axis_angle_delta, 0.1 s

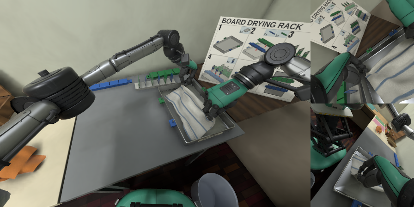R 434 -199 50, 0 0 -100, -31 95 0, 0, tips 18 39 123, 23 55 124, 4 45 125, -10 43 56, -22 42 51. L 622 -131 55, 1 1 -100, -33 94 0, 0, tips 13 -40 122, 25 -48 125, 5 -54 123, -10 -43 56, -22 -42 51. Base. Head 1 32. Camera 215 2 371, 65 2 -76, 2 -100 -1

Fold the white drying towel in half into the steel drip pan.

right position: -0.8 2.4 2.4; rotation: 0.04 0.71 0.70 0.8; gripper: 0.0; thumb: -0.1 1.0 -0.4; index: -0.1 -0.5 -0.2; middle: 0.1 -0.6 -0.4; ring: 0.0 0.0 0.0; little: 0.1 -0.1 0.1
left position: -0.9 2.3 2.7; rotation: 0.00 0.84 -0.54 0.4; thumb: 0.3 -1.0 -0.3; index: -0.4 0.9 -0.4; middle: 0.0 0.1 0.0; ring: 0.0 0.0 0.0; little: 0.1 0.0 0.0
base: 0.0 0.0 0.0
